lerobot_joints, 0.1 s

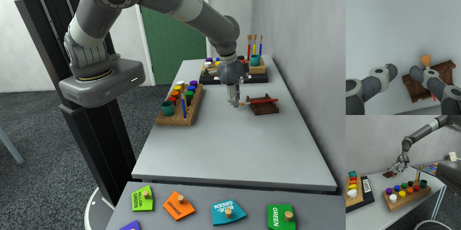R joints 15 59 67 116 -89 55 -32, 466 341 82, 8 19 -98, -34 93 15, 18, tips 0 -22 176, 30 124 157, 0 20 178, -30 124 157. Torso joints 779. Base. Camera 827 -374 530, -61 59 -53, 75 65 -14
{"j1.pos": 14.9, "j2.pos": 59.3, "j3.pos": 66.8, "j4.pos": 116.2, "j5.pos": -89.1, "j6.pos": 54.8, "j7.pos": -32.0, "grip.pos": 12, "thumb_x.pos": 0.0, "thumb_y.pos": -21.7, "thumb_z.pos": 175.5, "index_x.pos": 30.3, "index_y.pos": 124.3, "index_z.pos": 157.1, "middle_x.pos": 0.0, "middle_y.pos": 19.7, "middle_z.pos": 178.0, "ring_x.pos": -30.3, "ring_y.pos": 124.4, "ring_z.pos": 156.8, "t1.pos": 779.1, "forward.pos": 0.0, "left.pos": 0.0, "turn_left.pos": 0.0}

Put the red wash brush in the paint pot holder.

{"j1.pos": 6.4, "j2.pos": 56.2, "j3.pos": 62.0, "j4.pos": 117.8, "j5.pos": -102.6, "j6.pos": 52.0, "j7.pos": -24.2, "grip.pos": 12, "thumb_x.pos": 0.0, "thumb_y.pos": -22.1, "thumb_z.pos": 175.4, "index_x.pos": 30.3, "index_y.pos": 124.1, "index_z.pos": 157.5, "middle_x.pos": 0.0, "middle_y.pos": 19.8, "middle_z.pos": 177.9, "ring_x.pos": -30.3, "ring_y.pos": 124.0, "ring_z.pos": 157.2, "t1.pos": 778.6, "forward.pos": 0.0, "left.pos": 0.0, "turn_left.pos": 0.0}
